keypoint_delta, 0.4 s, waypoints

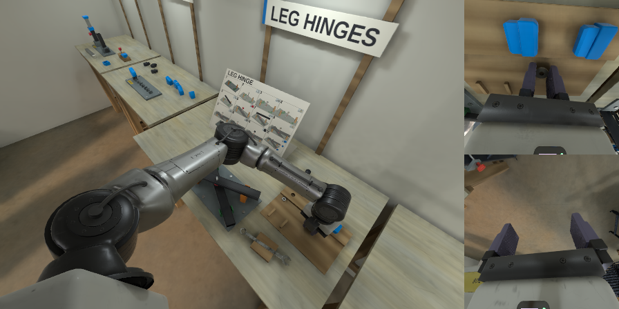R 264 388 -359, 0 100 0, 37 0 -93, 94. L 267 629 229, 1 100 0, 56 0 -83, 21. Base. Head 68 49. Camera 646, 0 75 66, 100 0 0

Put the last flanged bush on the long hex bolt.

R500500500 L495479503488500518512500483 B500500500 E499500
